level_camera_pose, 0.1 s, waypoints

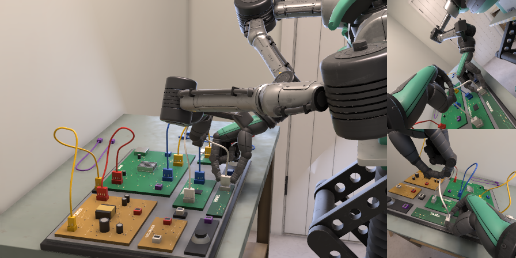R 68 460 1055, -15 89 -43, -96 -2 29, 7, tips 16 31 124, 16 61 125, 7 45 63, -10 43 56, -22 42 51. L 18 366 1023, -2 87 49, -28 46 -84, 0, tips 17 -40 107, 19 -52 109, 7 -45 63, -10 -43 56, -22 -42 51. Base. Camera 514, 0 32 95, 100 0 0
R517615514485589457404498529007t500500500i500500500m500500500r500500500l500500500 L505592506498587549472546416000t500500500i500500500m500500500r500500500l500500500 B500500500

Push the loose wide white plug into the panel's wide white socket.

R517616514485589457404498529000t501517494i503485495l501499501 Lt501492495i502508495l501501501 B500501500
